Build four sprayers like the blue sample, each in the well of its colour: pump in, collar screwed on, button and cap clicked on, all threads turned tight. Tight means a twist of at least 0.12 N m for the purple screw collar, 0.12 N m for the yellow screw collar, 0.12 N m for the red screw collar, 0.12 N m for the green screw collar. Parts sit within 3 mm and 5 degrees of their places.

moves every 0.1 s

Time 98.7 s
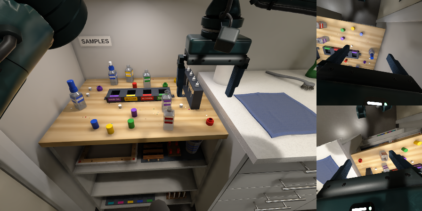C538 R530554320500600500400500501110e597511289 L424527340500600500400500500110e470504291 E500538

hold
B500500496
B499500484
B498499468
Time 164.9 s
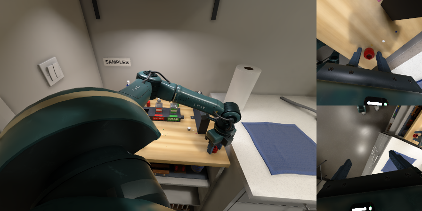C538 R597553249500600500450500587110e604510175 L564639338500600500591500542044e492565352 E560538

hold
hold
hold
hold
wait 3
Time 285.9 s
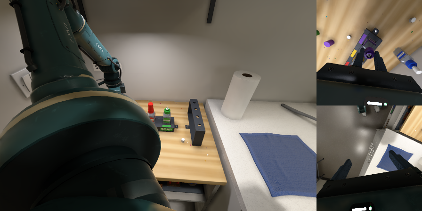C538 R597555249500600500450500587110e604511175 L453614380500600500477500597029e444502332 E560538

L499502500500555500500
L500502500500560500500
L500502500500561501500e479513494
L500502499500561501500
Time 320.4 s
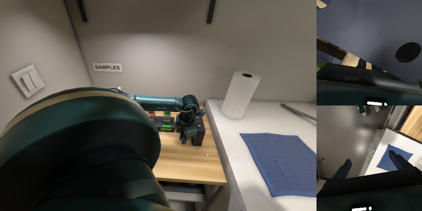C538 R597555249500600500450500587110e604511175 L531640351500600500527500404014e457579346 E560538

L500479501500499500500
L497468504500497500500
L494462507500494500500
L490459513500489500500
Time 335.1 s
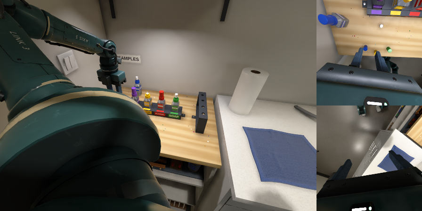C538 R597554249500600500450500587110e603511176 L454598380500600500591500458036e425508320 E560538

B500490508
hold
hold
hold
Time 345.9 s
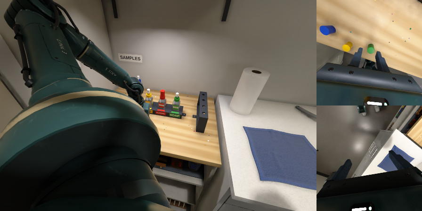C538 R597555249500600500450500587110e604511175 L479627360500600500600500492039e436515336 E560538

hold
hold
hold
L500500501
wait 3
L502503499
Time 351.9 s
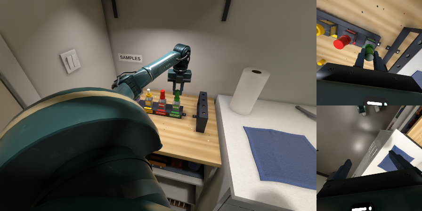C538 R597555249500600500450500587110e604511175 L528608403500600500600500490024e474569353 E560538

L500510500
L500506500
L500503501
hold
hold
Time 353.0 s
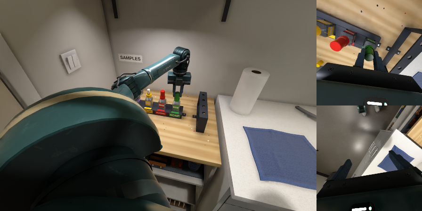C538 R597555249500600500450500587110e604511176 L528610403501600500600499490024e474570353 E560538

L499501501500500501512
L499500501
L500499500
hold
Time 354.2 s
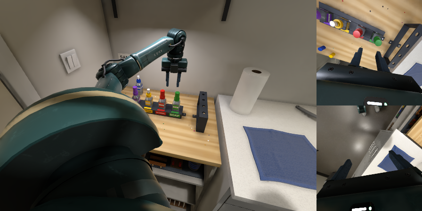C538 R597554249500600500450500587110e604511175 L518591397500600501600500490039e460558353 E560538

L454497472
L455503471
L455508471
L455513471
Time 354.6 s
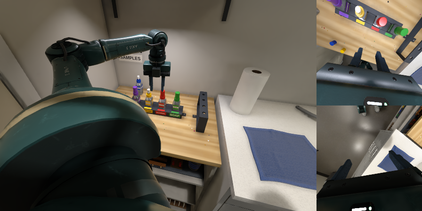C538 R597554249500600500450500587110e604511175 L498592384499600501600501490039e436537343 E560538

L455516472
L456520473
L458523474
L460526475500500500500
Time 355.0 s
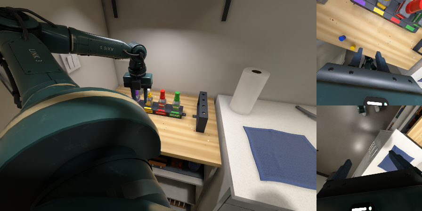C538 R597554249500600500450500587110e604511175 L480600373500600500600500490039e424520328 E560538

L461529476
L463534478e488493481
L467537480e492499489
L476537485
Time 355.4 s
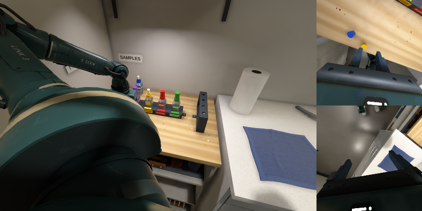C538 R597554249500600500450500587110e604511175 L464615363500600500600500491039e420517320 E560538

L484534490
L491526495
L496516498
L499508500
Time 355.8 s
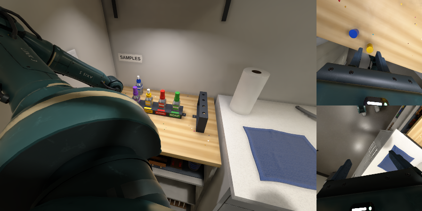C538 R597555249500600500450500587110e604511175 L460626360500600500600500490039e421519322 E560538

hold
L500500500
hold
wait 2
L501509497
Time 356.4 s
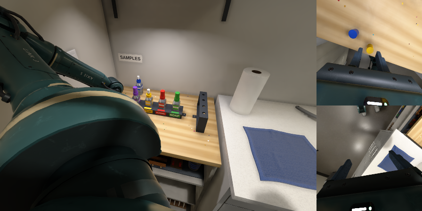C538 R597555249500600500450500587110e604511175 L460627360500600500600500490039e421519323 E560538

L503519495
L502524496
L501522499
L500516500
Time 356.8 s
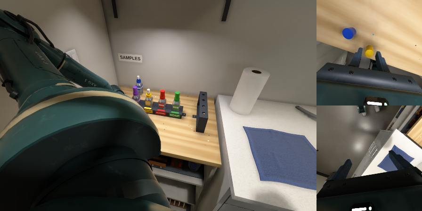C538 R597555249500600500450500587110e604511175 L460635358500600500600500491039e423523328 E560538

L500511500
hold
hold
hold
L500500500500500500481
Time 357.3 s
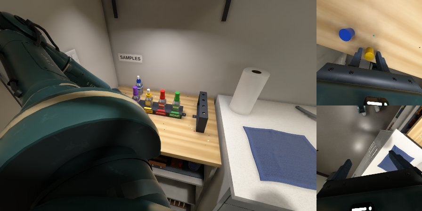C538 R597555249500600500450500587110e604511175 L460638358500600500600500491039e424524329 E560538

hold
hold
hold
hold
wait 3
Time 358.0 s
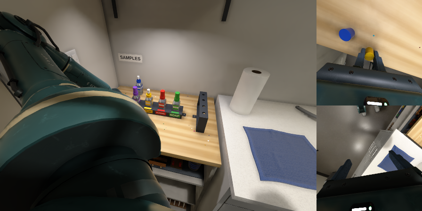C538 R597555249500600500450500587110e604511175 L460638358500600500600500491024e424524329 E560538

L500490500
L501478501e492491487
L504468507500501500500e491490484
L507463514e493492487
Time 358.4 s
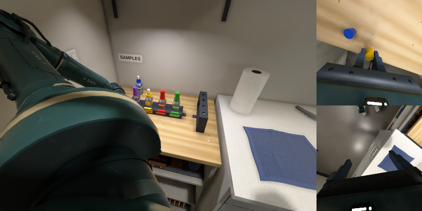C538 R597554249500600500450500587110e604511175 L461630360500600500600500490024e422521325 E560538

L512463522500502500500
L516466529500503500500
L519470534500503500500
L520473537500503500500
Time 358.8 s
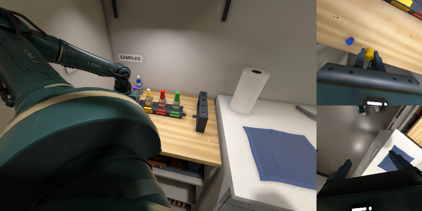C538 R597554249500600500450500587110e604511175 L467615371500600500599500486024e422521325 E560538

L520477539500503500500
L521480540500503500500
L522482541500503500500
L522484541500504500500
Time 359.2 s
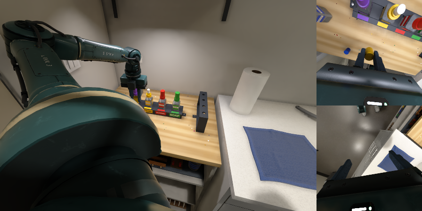C538 R597554249500600500450500587110e604511175 L476606389500600500598500482024e428529335 E560538

L522486542500504500500
L522488542501503500500
L520492538501503500500
L516496532501503500500
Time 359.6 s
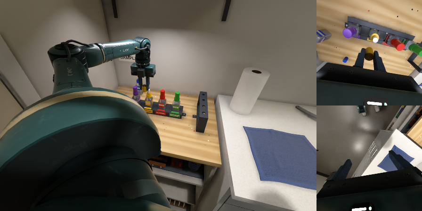C538 R597554249500600500450500587110e604511175 L486601406500600500597500477024e440544346 E560538

L511500522
L507502513
L503502506
L501501502500500500500
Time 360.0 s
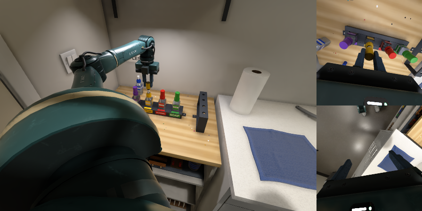C538 R597554249500600500450500587110e604511175 L489601413500600500597500475024e448551350 E560538

hold
hold
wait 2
L500502498
L500506497
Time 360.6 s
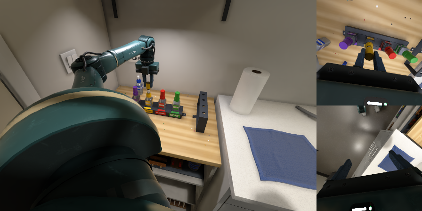C538 R597554249500600500450500587110e604511175 L489601412500600500597500475024e448551350 E560538

L500511498
L500515500
L500516500
L500514500
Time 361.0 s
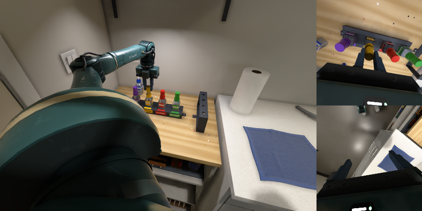C538 R597554249500600500450500587110e604511175 L489607412500600500597500475024e447552349 E560538

L500510500
L500506500
L500503501
hold
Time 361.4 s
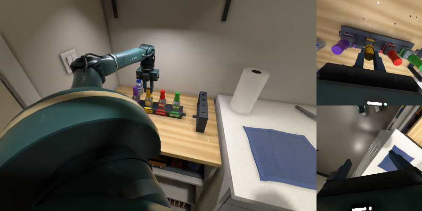C538 R597554249500600500450500587110e604511175 L489610412500600500597500475024e447552350 E560538

L500501500500500501500
hold
hold
hold
L500504501
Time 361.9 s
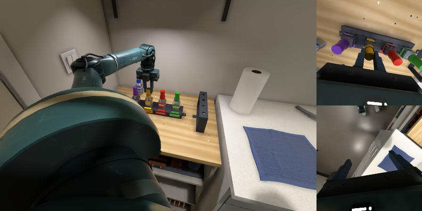C538 R597554249500600500450500587110e604511175 L489610412500600500597500475024e447552350 E560538

L500506501
L500506500
hold
hold
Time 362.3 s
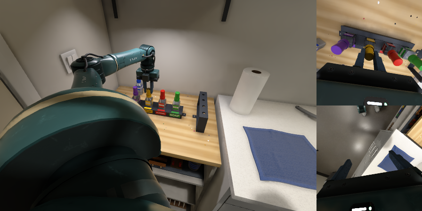C538 R597554249500600500450500587110e604511176 L489610412500600500597500475024e447552350 E560538

hold
L500503501
L500500501500501500512
hold
hold
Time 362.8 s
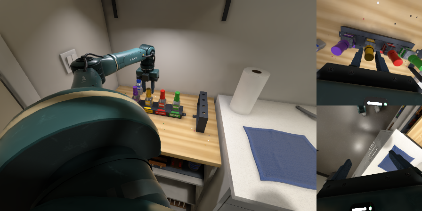C538 R597554249500600499450500587110e604511175 L489610412500600500597500474036e447552349 E560538

hold
L500498499
L500491500
L500482500
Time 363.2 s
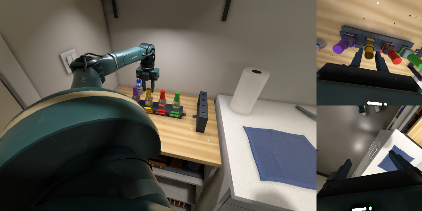C538 R597554249500600500450500587110e604511175 L489608412500600500597500474036e447552349 E560538

L500471500
L500465500500499500524
L500466500
L500471499
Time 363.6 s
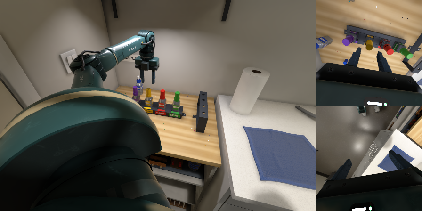C538 R597554249500600500450500587110e604511175 L489594412500600501597500475051e448551350 E560538

L500479499
L500486500
L500494500
hold
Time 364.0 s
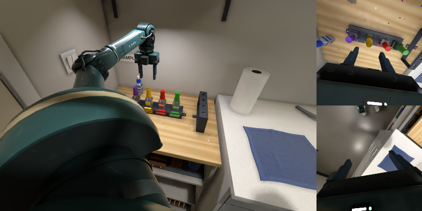C538 R597554249500600500450500587110e604511175 L489589412500600500597500475060e449551350 E560538

L500500500
hold
hold
hold
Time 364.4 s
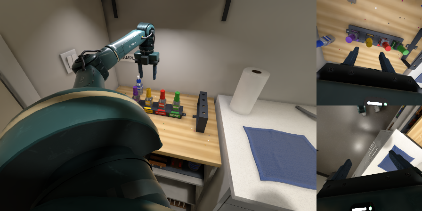C538 R597554249500600500450500587110e604511175 L489589412500600500597500475060e449551350 E560538

hold
hold
hold
hold
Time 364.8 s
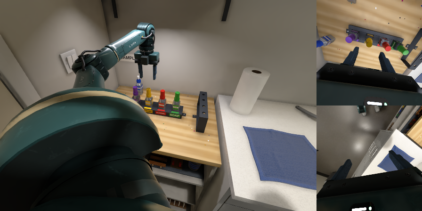C538 R597554249500600500450500587110e604511175 L489589412500600500597500475060e449551350 E560538

done
